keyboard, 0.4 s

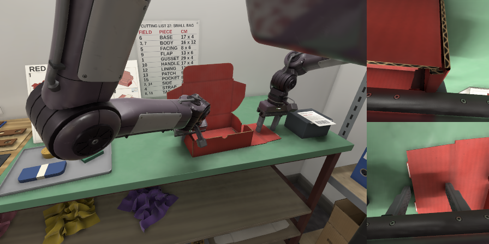R 343 419 706, -10 99 5, -95 -8 -29, 62. L 5 414 633, -16 83 53, -96 1 -29, 9. Base. Camera 434, 0 48 88, 100 0 0

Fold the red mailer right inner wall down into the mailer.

R> a11 s3 x1 L> x2
